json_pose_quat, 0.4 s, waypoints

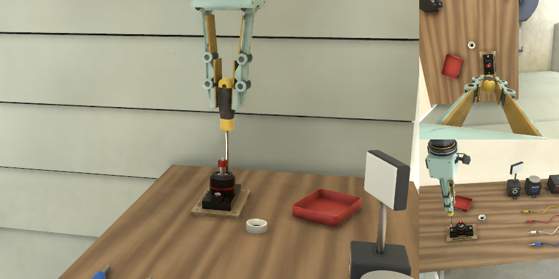R 769 -426 1057, 1 0 -100, 20 98 1, 30. Camera -237 -620 1234, 94 21 -25, 22 -98 0
{"arm": {"position": [0.769, -0.426, 1.057], "rotation": [0.006, 0.102, 0.995, 0.002], "gripper": 0.030}}

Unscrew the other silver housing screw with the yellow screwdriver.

{"arm": {"position": [0.770, -0.430, 1.056], "rotation": [0.002, -0.223, 0.975, -0.001], "gripper": 0.021}}
